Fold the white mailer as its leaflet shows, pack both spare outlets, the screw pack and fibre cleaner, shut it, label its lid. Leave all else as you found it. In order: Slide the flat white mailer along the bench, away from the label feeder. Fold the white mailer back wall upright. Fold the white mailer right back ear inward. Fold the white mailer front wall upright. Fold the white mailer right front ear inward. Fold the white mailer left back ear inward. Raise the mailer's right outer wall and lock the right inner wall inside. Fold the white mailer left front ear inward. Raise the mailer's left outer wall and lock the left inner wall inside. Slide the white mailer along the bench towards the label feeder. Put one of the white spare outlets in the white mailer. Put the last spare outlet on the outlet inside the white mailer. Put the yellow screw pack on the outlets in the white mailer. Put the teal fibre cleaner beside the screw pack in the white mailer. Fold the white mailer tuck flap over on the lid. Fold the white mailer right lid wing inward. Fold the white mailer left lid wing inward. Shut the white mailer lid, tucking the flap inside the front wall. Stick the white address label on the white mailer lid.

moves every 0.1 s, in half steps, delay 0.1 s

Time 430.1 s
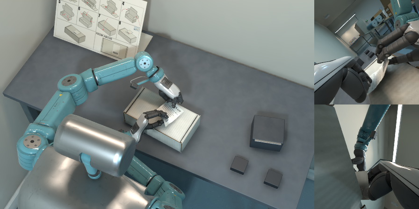C558 R499884472591522534512405529012t515533624i521561625m504560626e503894396 L509888489517598489417521552000t521456580i517452625m506456574e417850482

R495502498 L488512503
R495502498t500501501 L484510503
R497502497 L485506505
L490502502
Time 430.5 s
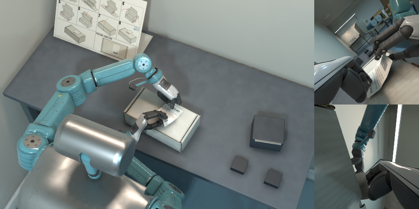C558 R498884472591522534512405529012t515533624i521561625m504560626e502894396 L507890489517598489417521552000t521456580i517452625m506456574e415852483

hold
hold
Rt501500500
hold
